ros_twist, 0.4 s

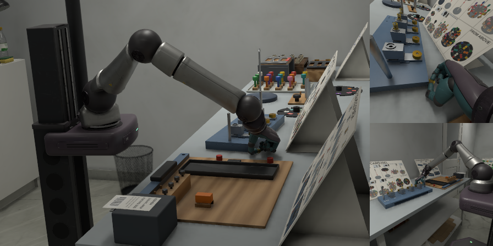R 592 -41 -3, -26 26 -93, 68 73 1, 1, tips 18 34 105, 19 57 108, 6 44 71, -10 40 63, -21 39 57. Base. Camera 717 -1793 568, -19 95 -25, 98 18 -6

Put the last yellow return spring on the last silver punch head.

twist: {linear: {x: 0.000, y: -0.001, z: 0.034}, angular: {x: 0.00, y: 0.00, z: 0.00}}
gripper: {position: 0.000}
thumb: {thumb_x: 0.000, thumb_y: 0.000, thumb_z: 0.000}
index: {index_x: 0.000, index_y: 0.000, index_z: 0.000}
middle: {middle_x: 0.000, middle_y: 0.000, middle_z: -0.007}
ring: {ring_x: 0.000, ring_y: 0.000, ring_z: -0.007}
little: {little_x: -0.001, little_y: 0.000, little_z: -0.005}
cmd_vel: {linear: {x: 0.000, y: 0.000}, angular: {z: 0.000}}
